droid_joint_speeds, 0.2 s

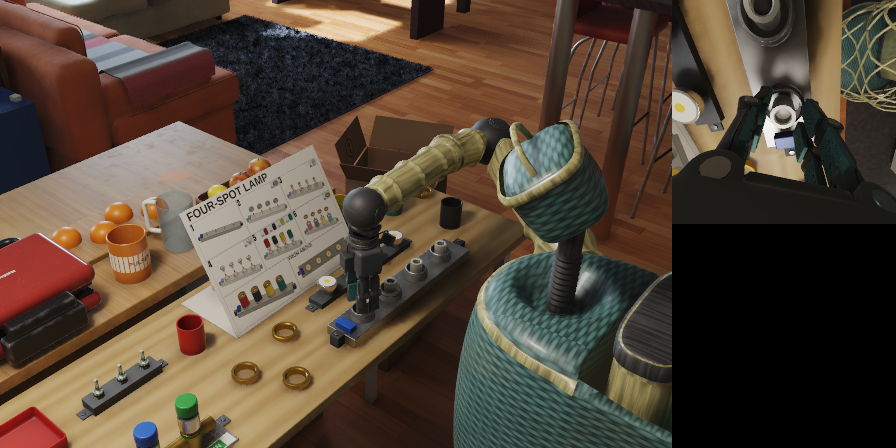R joints 103 39 94 131 -75 -93 -150, 499 -41 76, 0 0 -100, -89 45 0, 37. Torso joints 493. Base. Camera -328 1010 1120, 55 -64 -54, -76 -65 -1

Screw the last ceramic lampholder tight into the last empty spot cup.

[0.00, 0.00, 0.00, 0.00, 0.00, 0.00, 0.01, 1.00, 0.000, 0.000, 0.000, 0.00]
